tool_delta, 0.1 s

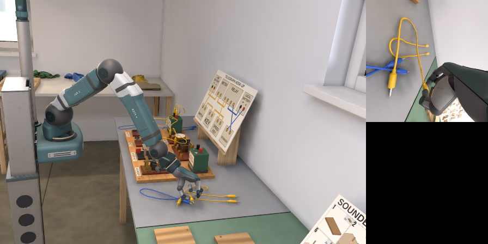R 86 703 1093, 19 80 -58, 96 -3 27, 1, tips 17 35 107, 19 57 108, 7 45 63. Base. Camera 755, 2 33 94, 100 -7 0

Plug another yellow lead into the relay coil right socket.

R513505474497507508499t503520487i502483489m500500500 B500500500
